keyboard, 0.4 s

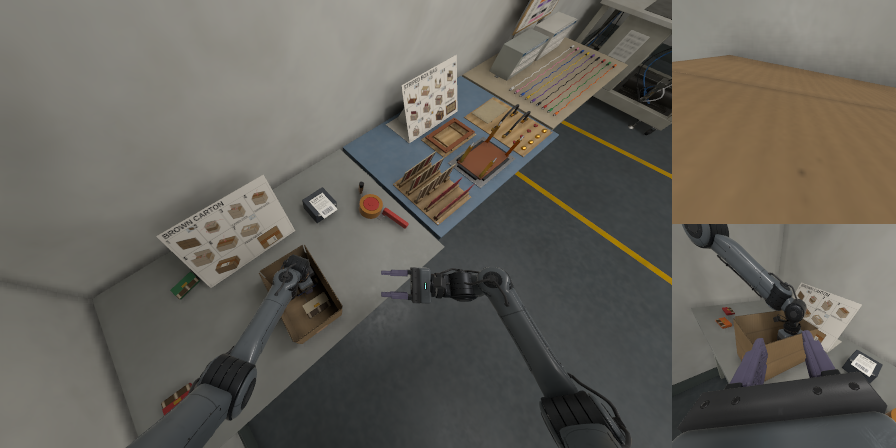R 143 710 166, -98 16 8, 2 -34 94, 50. L -128 977 233, -1 100 0, 53 0 -85, 70. Base. Head 0 63. Camera 1019, 0 89 45, 100 0 0

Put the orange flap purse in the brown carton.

L> d3 r51 s5 i2 l1
